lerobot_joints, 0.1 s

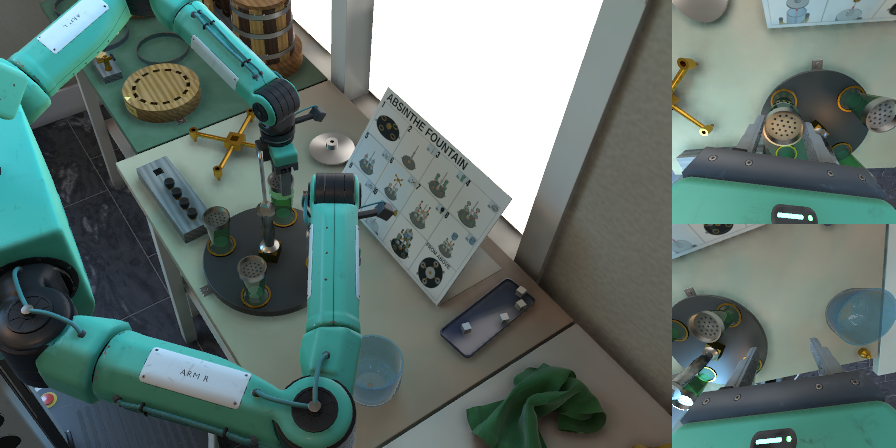R joints 90 48 -85 110 -88 95 -118, 545 -219 171, 0 0 -100, 1 -100 0, 74. L joints 109 24 -114 100 105 -72 62, 571 69 139, 0 0 -100, -13 -99 0, 56. Torso joints 589. Base. Camera 197 -875 1174, 31 57 -76, 89 -46 1
{"right_j1.pos": 89.8, "right_j2.pos": 48.2, "right_j3.pos": -84.7, "right_j4.pos": 110.3, "right_j5.pos": -88.4, "right_j6.pos": 94.9, "right_j7.pos": -118.2, "right_grip.pos": 68, "left_j1.pos": 108.8, "left_j2.pos": 23.8, "left_j3.pos": -114.1, "left_j4.pos": 99.7, "left_j5.pos": 104.6, "left_j6.pos": -71.6, "left_j7.pos": 62.4, "left_grip.pos": 51, "t1.pos": 588.5, "forward.pos": 0.0, "left.pos": 0.0, "turn_left.pos": 0.0}

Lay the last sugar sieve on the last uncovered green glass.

{"right_j1.pos": 89.8, "right_j2.pos": 48.2, "right_j3.pos": -84.7, "right_j4.pos": 110.3, "right_j5.pos": -88.3, "right_j6.pos": 94.9, "right_j7.pos": -118.2, "right_grip.pos": 68, "left_j1.pos": 107.7, "left_j2.pos": 23.7, "left_j3.pos": -114.5, "left_j4.pos": 99.6, "left_j5.pos": 103.5, "left_j6.pos": -70.8, "left_j7.pos": 62.6, "left_grip.pos": 47, "t1.pos": 588.5, "forward.pos": 0.0, "left.pos": 0.0, "turn_left.pos": 0.0}
